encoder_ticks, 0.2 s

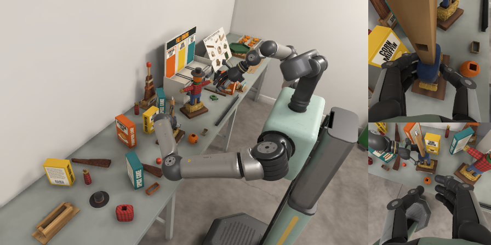R joints 111 73 -68 144 -84 8 -123, 450 -231 383, 56 26 -79, 36 -93 -5, 22, tips 0 -21 145, 23 19 146, 0 19 146, -23 19 146. L joints 66 23 -72 79 -47 -5 143, 653 -88 138, 27 -70 -66, -96 -24 -13, 38, tips 0 28 144, 23 -26 147, 0 -28 146, -23 -23 146. Torso joints 728. Base. Camera 75 910 1095, 34 -69 -63, -87 -49 6
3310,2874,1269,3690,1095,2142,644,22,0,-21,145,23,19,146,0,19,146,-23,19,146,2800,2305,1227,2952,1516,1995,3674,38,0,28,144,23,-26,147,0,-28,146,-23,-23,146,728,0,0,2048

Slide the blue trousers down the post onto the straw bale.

3309,2873,1269,3688,1095,2142,643,23,0,-21,145,23,19,146,0,19,146,-23,19,146,2800,2303,1226,2949,1515,1994,3673,32,0,29,144,23,-25,147,0,-27,147,-23,-22,146,728,0,0,2048
